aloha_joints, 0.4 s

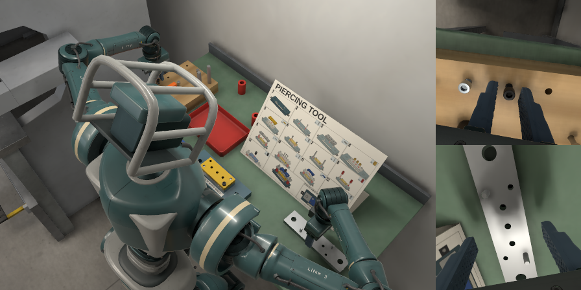R joints 98 81 -116 128 -101 76 -34, 324 -332 57, 0 -1 -100, -99 13 0, 76. L joints 102 70 -118 78 -83 74 -96, 463 507 75, 1 1 -100, 98 -20 0, 26. Torso joints 419. Base. Camera -225 -448 1160, 44 41 -80, 66 -75 -2
[1.782, 1.225, -2.064, 1.360, -1.444, 1.294, -1.670, 0.23, 1.709, 1.416, -2.018, 2.239, -1.755, 1.322, -0.597, 0.69, 0.419, 0.000, 0.000, 0.000]

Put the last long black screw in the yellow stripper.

[1.781, 1.222, -2.064, 1.358, -1.443, 1.294, -1.669, 0.00, 1.710, 1.416, -2.018, 2.239, -1.755, 1.322, -0.597, 0.69, 0.419, 0.000, 0.000, 0.000]
